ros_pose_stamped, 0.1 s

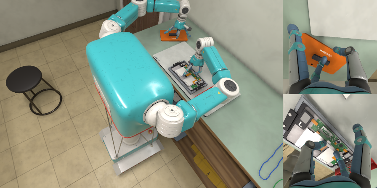R 469 4 67, 0 -1 -100, 5 -100 1, 30, tips 0 -21 123, 76 0 122, 0 23 123, -76 0 122. L 572 326 66, -1 0 -100, -61 -79 1, 26, tips 0 20 123, 91 0 113, 0 -20 123, -92 0 112. Base. Camera -171 -426 889, 27 44 -85, 88 -48 3
right_pose: {position: {x: 0.4688, y: 0.0039, z: 0.0666}, orientation: {x: 1.000, y: 0.027, z: -0.001, w: 0.007}}
right_gripper: {position: 0.0300}
right_thumb: {thumb_x: 0.0000, thumb_y: -0.0205, thumb_z: 0.1231}
right_index: {index_x: 0.0755, index_y: 0.0000, index_z: 0.1216}
right_middle: {middle_x: 0.0000, middle_y: 0.0229, middle_z: 0.1232}
right_ring: {ring_x: -0.0755, ring_y: 0.0000, ring_z: 0.1216}
left_pose: {position: {x: 0.5720, y: 0.3260, z: 0.0665}, orientation: {x: 0.947, y: -0.320, z: -0.004, w: 0.003}}
left_gripper: {position: 0.0264}
left_thumb: {thumb_x: 0.0000, thumb_y: 0.0201, thumb_z: 0.1230}
left_index: {index_x: 0.0908, index_y: 0.0000, index_z: 0.1132}
left_middle: {middle_x: 0.0000, middle_y: -0.0196, middle_z: 0.1231}
left_ring: {ring_x: -0.0919, ring_y: 0.0000, ring_z: 0.1123}
base: {forward: 0.0000, left: 0.0000, turn_left: 0.000}

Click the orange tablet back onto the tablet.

right_pose: {position: {x: 0.4676, y: 0.0072, z: 0.0663}, orientation: {x: 1.000, y: 0.028, z: -0.001, w: 0.006}}
right_gripper: {position: 0.0151}
right_thumb: {thumb_x: 0.0000, thumb_y: -0.0047, thumb_z: 0.1152}
right_index: {index_x: 0.0754, index_y: 0.0000, index_z: 0.1217}
right_middle: {middle_x: 0.0000, middle_y: -0.0001, middle_z: 0.1113}
right_ring: {ring_x: -0.0754, ring_y: 0.0000, ring_z: 0.1217}
left_pose: {position: {x: 0.5919, y: 0.3731, z: 0.0658}, orientation: {x: 0.965, y: -0.262, z: 0.000, w: -0.001}}
left_gripper: {position: 0.0269}
left_thumb: {thumb_x: 0.0000, thumb_y: 0.0200, thumb_z: 0.1228}
left_index: {index_x: 0.0944, index_y: 0.0000, index_z: 0.1099}
left_middle: {middle_x: 0.0000, middle_y: -0.0199, middle_z: 0.1233}
left_ring: {ring_x: -0.0955, ring_y: 0.0000, ring_z: 0.1088}
